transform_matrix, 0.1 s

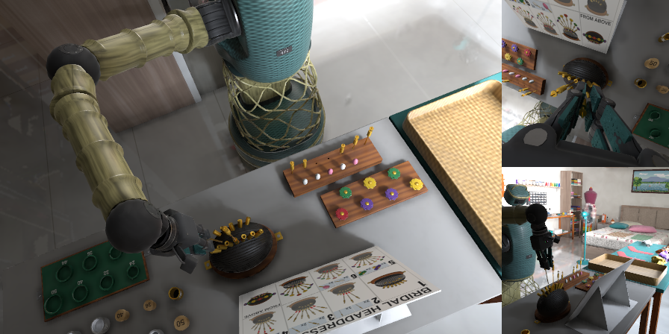R 812 -453 277, -1 24 -97, 0 -97 -24, 11. Base. Camera 1040 -317 1001, -44 4 -90, 35 93 -13
matrix: 1.000 -0.004 -0.009 0.812 -0.002 -0.971 0.239 -0.453 -0.010 -0.239 -0.971 0.277; gripper: 0.011
base: 0.000 0.000 0.000

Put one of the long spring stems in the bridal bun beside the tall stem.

matrix: 1.000 -0.002 -0.002 0.814 -0.001 -0.971 0.241 -0.449 -0.002 -0.241 -0.971 0.270; gripper: 0.000
